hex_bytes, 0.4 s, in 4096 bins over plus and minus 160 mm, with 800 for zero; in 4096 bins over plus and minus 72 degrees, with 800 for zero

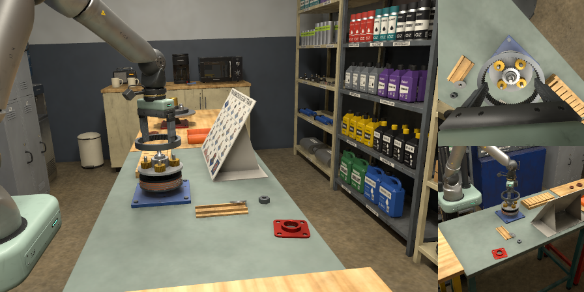R -189 252 1014, 0 100 0, -80 0 60, 101. Base. Camera 1247, -1 26 96, 100 3 0

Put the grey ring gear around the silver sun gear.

7F180780D800800800000800800800
